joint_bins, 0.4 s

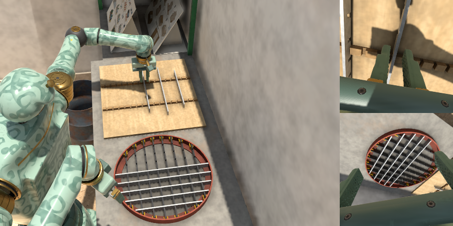R joints 131 47 -84 120 156 -106 49, 370 -129 311, 10 26 -96, -89 45 3, 110. L joints 90 104 -88 97 122 -99 133, 308 617 64, 0 0 -100, -94 -34 0, 20. Torso joints 301. Base. Camera 612 -595 1176, -9 67 -74, 98 17 3

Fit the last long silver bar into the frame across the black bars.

128 128 128 128 128 128 128 255 124 126 118 127 119 147 120 46 128 128 128 128
